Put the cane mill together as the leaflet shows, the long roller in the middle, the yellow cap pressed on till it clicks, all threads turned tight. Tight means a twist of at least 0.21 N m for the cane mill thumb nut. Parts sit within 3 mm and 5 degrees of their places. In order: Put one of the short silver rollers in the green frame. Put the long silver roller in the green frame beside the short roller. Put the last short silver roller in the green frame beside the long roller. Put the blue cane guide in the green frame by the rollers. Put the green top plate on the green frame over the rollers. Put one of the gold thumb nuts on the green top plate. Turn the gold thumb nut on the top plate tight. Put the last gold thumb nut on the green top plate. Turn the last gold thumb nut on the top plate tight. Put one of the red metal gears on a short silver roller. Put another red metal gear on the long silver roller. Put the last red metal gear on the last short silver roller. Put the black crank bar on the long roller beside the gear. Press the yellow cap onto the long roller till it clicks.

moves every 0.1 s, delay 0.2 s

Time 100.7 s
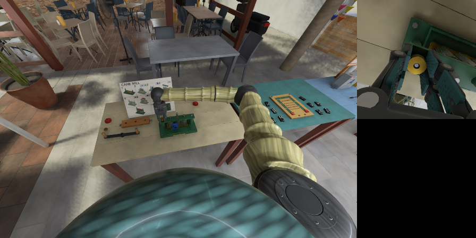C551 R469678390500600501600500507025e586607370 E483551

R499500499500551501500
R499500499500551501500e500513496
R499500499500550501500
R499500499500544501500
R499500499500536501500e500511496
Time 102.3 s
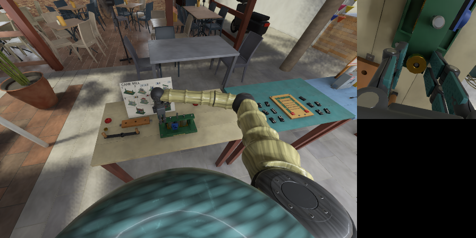C551 R468678390500600500533500406039e586616367 E483551

R500501500501458500500e501491503
R500501500500451500500
R501501500500449500500e501490503
R500501501500448500500
R500501500500449500500e500492502
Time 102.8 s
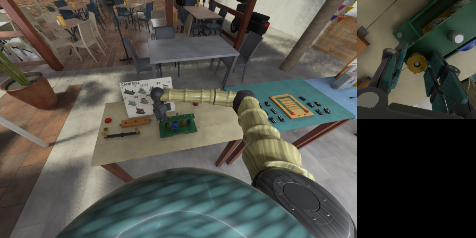C551 R468677390500600500585500448039e586610369 E483551

R500501501500450500500
R500501501500449500500
R500501501500450500500e501492502
R500501500501449500500
R500501500500449500500
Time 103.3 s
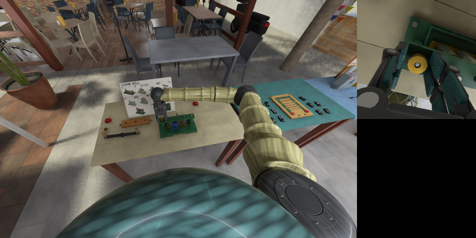C551 R468678390500600500592500540039e586605371 E483551

R500501500500449500500e500491502
R500501499500450500500
R500501499500449500500e499492502
R500501500500449500500
R500501500500449500500e500494501
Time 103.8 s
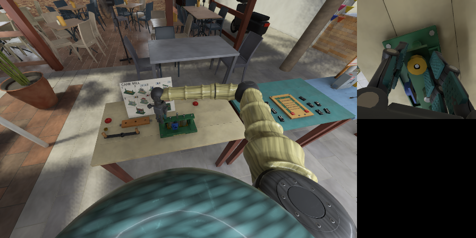C551 R468678390500600500520500598039e585600372 E483551

R500501500500449500500
R500501500501449500500e498492502
R500501502501449500500
R500501501500450500500e500494501
R501501501500449499500
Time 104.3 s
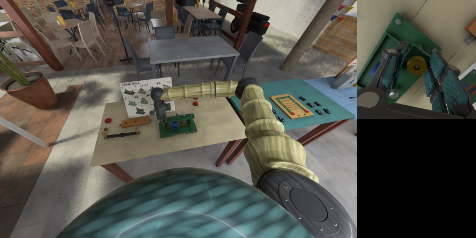C551 R468678390500600500431499573039e585595373 E483551

R500501501501449500500e499494501
R499501501500449500500
R500501500500450500500e499495501
R500501501501449500500
R500501501501454500500e499495501
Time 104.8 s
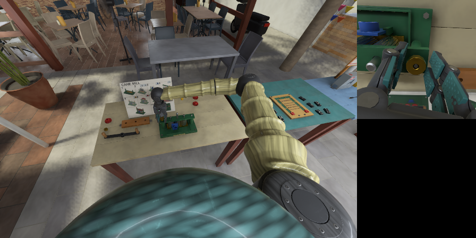C551 R468678390500600500401500486039e584591374 E483551

R500501500500462500461
R499501500500474500500
R500501500500486500500
hold
R500501499500499500500
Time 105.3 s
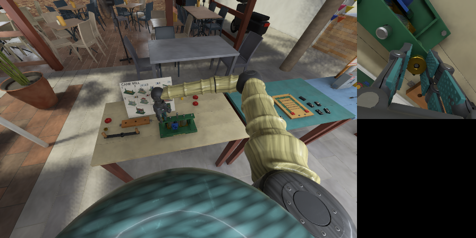C551 R469677390500600500432500427025e583588374 E483551

hold
hold
R500501499500508500500
R500501499500519500500e501506499
R500501499500534500500
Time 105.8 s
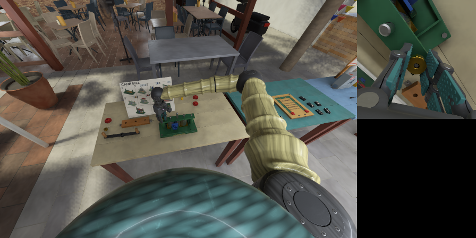C551 R469677390500600500433500426025e583588374 E483551

R500501499500546500500
R499501499500551500500e503510498
R499501499500551501500
R499501499500541501500
R500501499500528500500
